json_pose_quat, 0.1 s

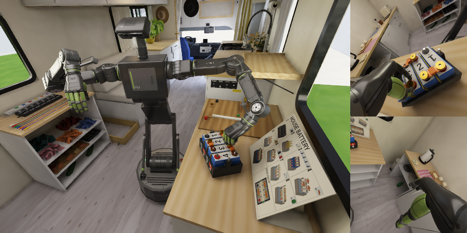R 380 -210 382, 0 -1 -100, 92 39 0, 96, tips 15 -12 123, 21 106 124, 4 106 125, -13 107 122, -28 104 102. L 387 485 137, -1 0 -100, -22 98 0, 10, tips 13 -30 124, 19 -64 126, 7 -44 69, -10 -40 62, -21 -40 56. Base. Camera 1005 281 726, -82 -10 -56, -7 100 -7
{"right": {"position": [0.380, -0.210, 0.382], "rotation": [0.003, 0.552, 0.834, -0.003], "gripper": 0.096, "thumb": [0.015, -0.012, 0.123], "index": [0.021, 0.106, 0.124], "middle": [0.004, 0.106, 0.125], "ring": [-0.013, 0.107, 0.122], "little": [-0.028, 0.104, 0.102]}, "left": {"position": [0.387, 0.485, 0.137], "rotation": [0.004, 0.111, -0.994, -0.001], "gripper": 0.010, "thumb": [0.013, -0.030, 0.124], "index": [0.019, -0.064, 0.126], "middle": [0.007, -0.044, 0.069], "ring": [-0.010, -0.040, 0.062], "little": [-0.021, -0.040, 0.056]}, "base": [0.000, 0.000, 0.000]}

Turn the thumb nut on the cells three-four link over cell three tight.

{"right": {"position": [0.381, -0.210, 0.382]}, "left": {"position": [0.388, 0.486, 0.136], "gripper": 0.015, "thumb": [0.010, -0.026, 0.124], "index": [0.019, -0.068, 0.125], "middle": [0.007, -0.045, 0.068]}}
